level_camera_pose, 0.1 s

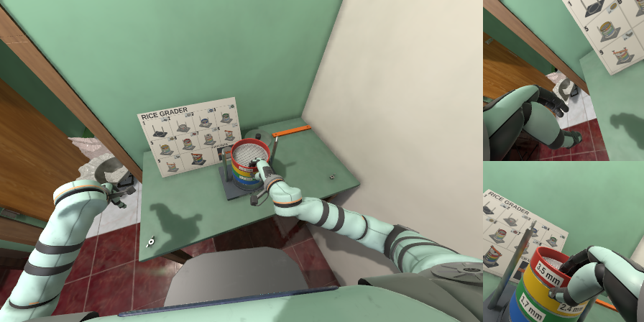R 42 498 343, -41 79 46, -3 -51 86, 18, tips 12 23 105, 18 54 106, 3 53 105. L -399 505 224, 0 100 0, 68 0 -73, 36, tips 13 -15 105, 17 -63 105, 4 -64 105. Base. Head -5 49. Camera 672, 0 79 61, 100 -1 0
R510624336459579546497449586018t500500500i500500500m500500500 L400626306500600500568500427036t500500500i500500500m500500500 B500500500 E500500

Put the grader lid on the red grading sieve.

R510624336459579546497449586022t500498500i500503500m500504500 Lt500500499
